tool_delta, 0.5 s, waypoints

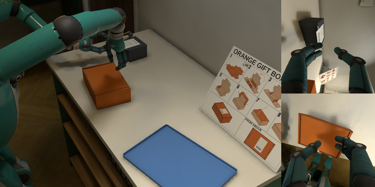R -119 776 1268, -8 98 19, 65 20 -73, 36, tips 0 -27 146, 12 26 147, -12 26 146. L -181 828 1562, 94 10 33, 10 -99 3, 30, tips 0 25 145, 12 -23 146, -12 -23 147. Base. Camera 947, -1 60 80, 100 1 0

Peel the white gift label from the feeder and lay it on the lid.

R499500501500500500501t500500500i500500500m500500501 L506475519500502500494t500496500i500503500m500503500 B500500500
